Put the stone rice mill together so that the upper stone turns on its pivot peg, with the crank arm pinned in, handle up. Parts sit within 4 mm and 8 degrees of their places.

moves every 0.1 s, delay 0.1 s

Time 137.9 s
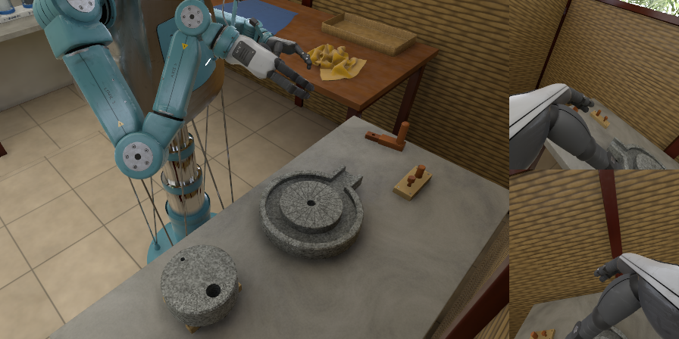C544 R519598419574559532539500408096t515488623i521606624m504606625e442624390 L529649528514532406401504487096t515512623i521394624m504394625e431615579

hold
R500502500e500504504 L500502500
R500506500e499514513 L500506500e498510493
R502510501e499532540 L500511500e497518488
R502517500e498541553 L500516500e497523488
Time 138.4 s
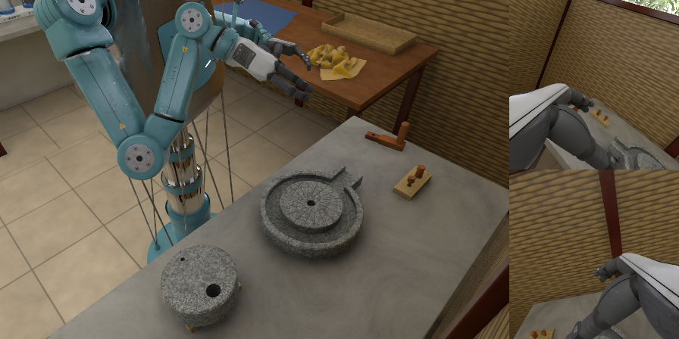C544 R519600419574559532540500408096t515488623i521606624m504606625e441631398 L529652528513532406401504487096t515512623i521394624m504394625e430619577

R501524499500500501500e497536535 L500521501e498526489
R501530499e495529511 L500525500e499528488
R502530498501501501500e496525501 L500526499e500527488
R502527498e498523500 L500523500e500524491
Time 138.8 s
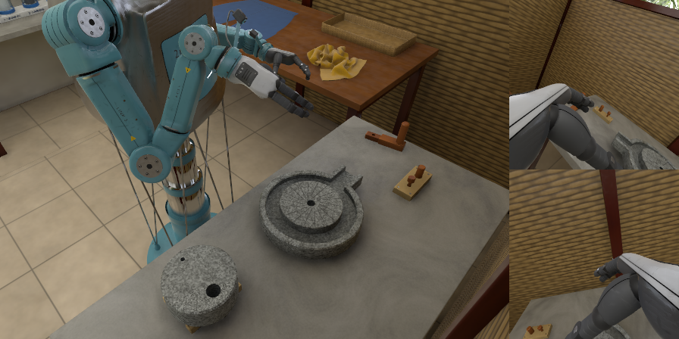C544 R519612419573560532539502408096t515488623i521606624m504606625e440644406 L529662528514532406401504487096t515512623i521394624m504394625e430630572

R502524499e500522499 L500521500e500522493
R502525500500500501500e501522499 L500521500e500522494
R503526499e501522500 L500522500e500522494
R503526499501500501500e500523500 L500522500e500522494
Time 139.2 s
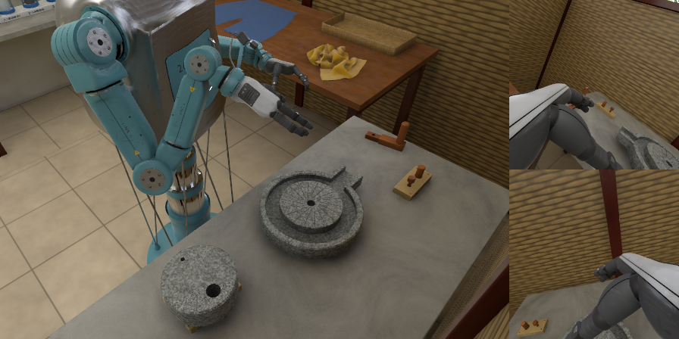C544 R520623419573561532539502408096t515488623i521606624m504606625e439654406 L529672528513532406401503487096t515512623i521394624m504394625e430640569

R502525499501500501500e502522500 L501520500e500521495
R502525499501500502500e502522499 L500520500e500521494
R502524499e503521499 L500519500e500520494
R502524499e502522500 L500520500e500520494
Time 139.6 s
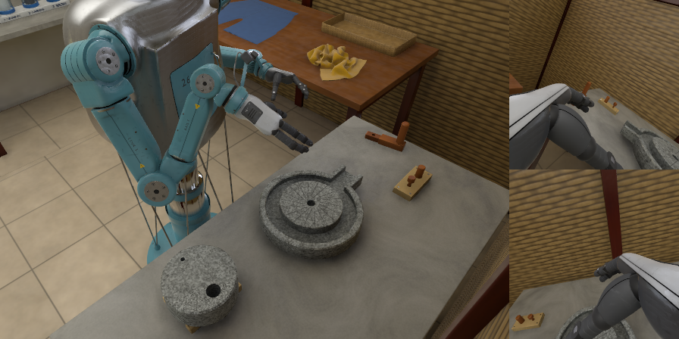C544 R521634418571562533539505408096t515488623i521606624m504606625e440664406 L529680528514532406401504487096t515512623i521394624m504394625e430649566

R503527498500500501500e500523500 L500522500e501521494
R503527499501500502500e501523500 L500521500e501521494
R503527499501500502500e501522499 L500520500e501521494
R503526499e502522499 L500520500e501520494
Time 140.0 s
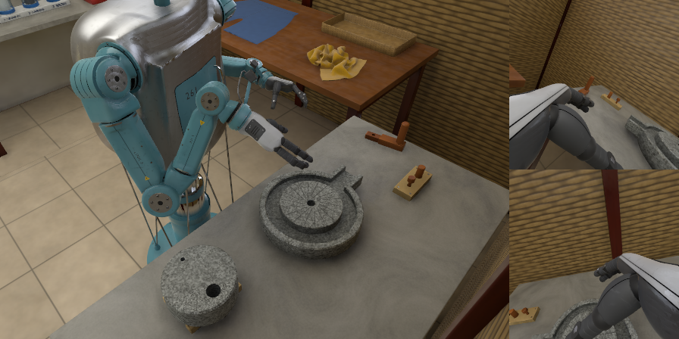C544 R523645418570563534539506408096t515488623i521606624m504606625e440673406 L529689528514532406401504487096t515512623i521394624m504394625e430658563

R503527498501500502500e501523499 L500521500e501521493
R502526498501500502500e502522500 L500520500e501521492
R502523499e504522500 L500517500e500520493
R502517499500500501500e509520499 L500513500e500517495
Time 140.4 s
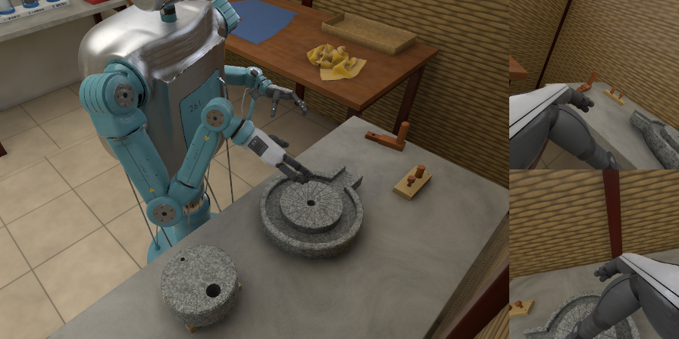C544 R523657417569564535539508408096t515488623i521606624m504606625e441683406 L529698528514532406401504487096t515512623i521394624m504394625e430667560

R501510500e507511499 L500507500e500511496
Le500505496
R500500500
hold
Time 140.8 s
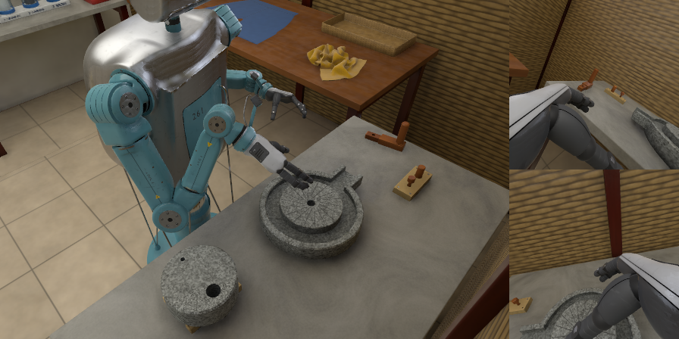C544 R524659417568564535539508408096t515488623i521606624m504606625e443686405 L529699528514532406401504487096t515512623i521394624m504394625e430670559

hold
hold
B500500497
B500501485
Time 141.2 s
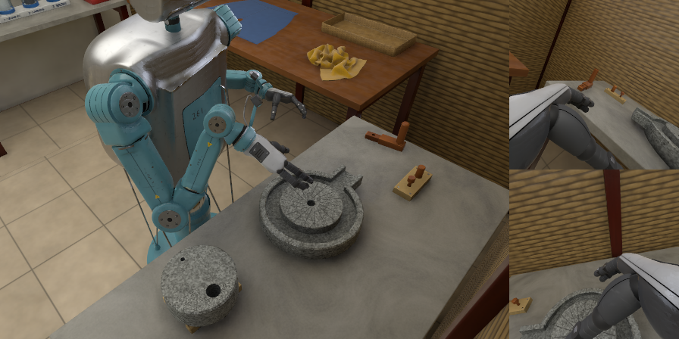C544 R524659417568564534539508408096t515488623i521606624m504606625e443686405 L529699528513532406401504487096t515512623i521394624m504394625e430670559

B499502468
B499503453
L500500500 B499504442
B498504436
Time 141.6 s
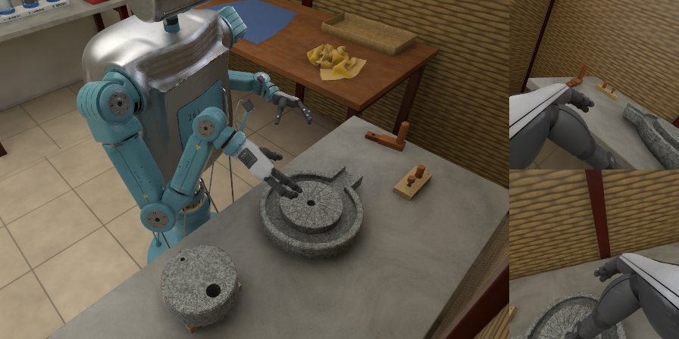C544 R514659406572564525526508404096t515488623i521606624m504606625e433686406 L534699516501532405400504500096t515512623i521394624m504394625e441670560

B498504437
B499504443
B499503453
B499502468
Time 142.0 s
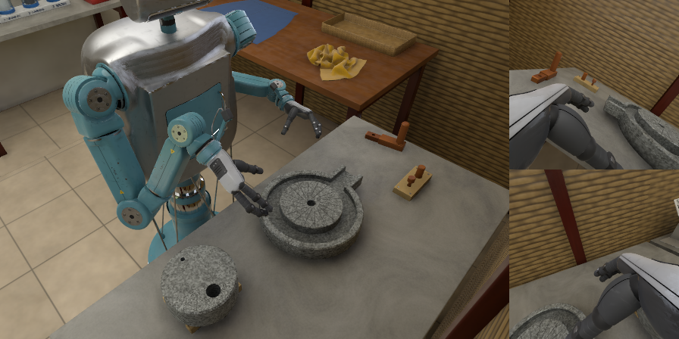C544 R500659395575564512509508401096t515488623i521606624m504606625e419686409 L539699499484532407402503518096t515512623i521394624m504394625e454670559

B500501485
hold
hold
hold
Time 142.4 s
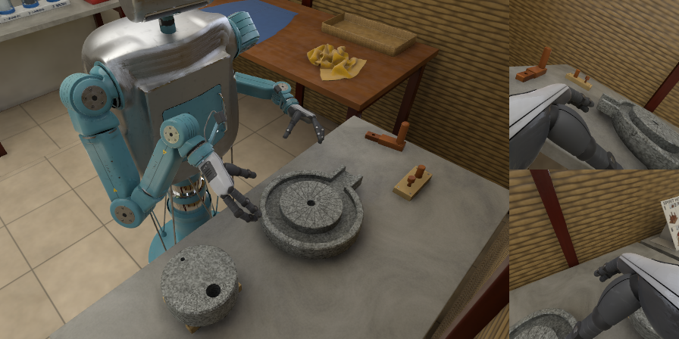C544 R497659393576565510506508401096t515488623i521606624m504606625e417686409 L539699496482532407402504521096t515512623i521394624m504394625e456670558

hold
hold
L513494494504501495500t500499500i500501500m500502500e513499510
L528488488509501490500t500493501i500507501m500507500e528501516
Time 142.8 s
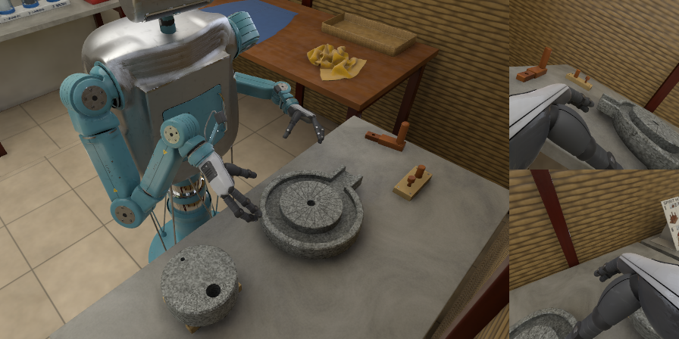C544 R497659393576564510506508401096t515488623i521606624m504606625e417686409 L541699496482535408402506521096t515512623i521395624m504394625e458670560

L542483483513502486500t500489501i500512501m500512500e543504518
L550479480516503483500t500485501i500514501m500512500e555505518
L553476477518504482500t500487500i500512500m500512500e565502515
L554476476518505482500t500488500i500511500m500512500e570500508
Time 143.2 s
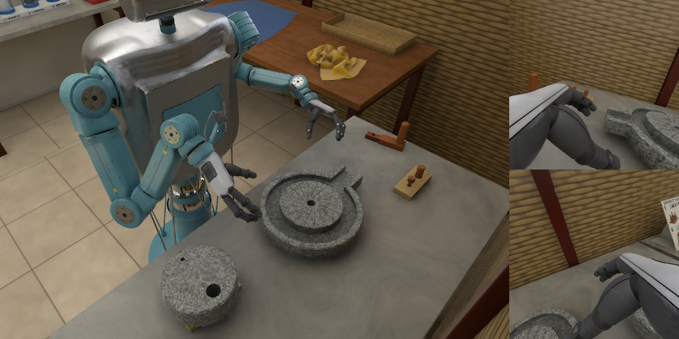C544 R497659393576565510506508401096t515488623i521606624m504606625e417686409 L561691487488558419407522529073t515497624i521410626m504408625e481671567

L555476476518505482500t500489500i500511500m500512500e572498500
L555478476519506482500t500493500i500505500m500505500e573494493
L555478476520507483500t500495500i500504500m500505500
L555478476520507484500t500495500i500503500m500502500
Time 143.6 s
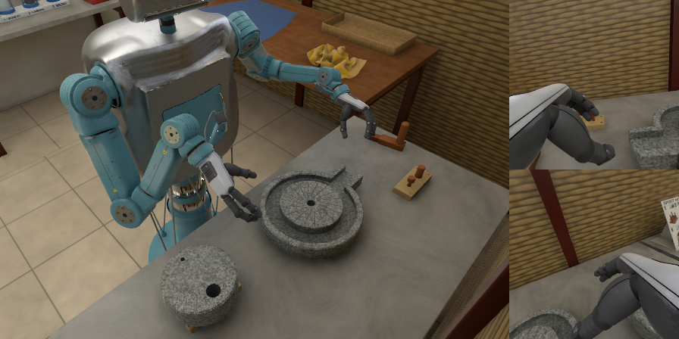C544 R497659393576565510506508401096t515488623i521606624m504606625e417686409 L585682477499579439419535546054t515487624i521419626m504418625e513668565

L555478476519507485500t500499500i500502500
L554480476519507486500t500496500i500503500m500502500
L551486478519508487500t500501500i500499500m500501500
L548491480519508488500i500499500e545476464
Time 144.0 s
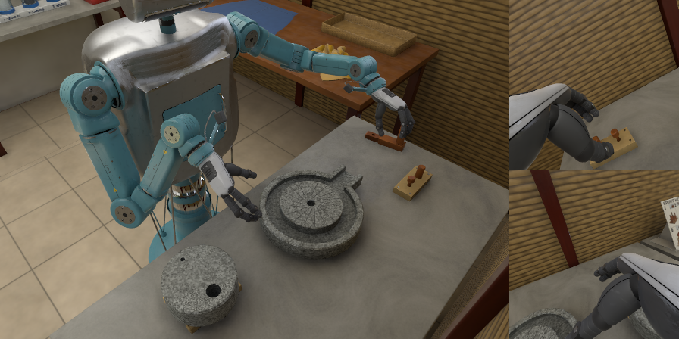C544 R497659393576565510506508401096t515488623i521606624m504606625e417686409 L608675468511592462433535565048t515484624i521422626m504420625e540654555

L545499481522509488500i500499500e536486455
L543510480526511487500
L535520481527512487500
L522530485526512489500
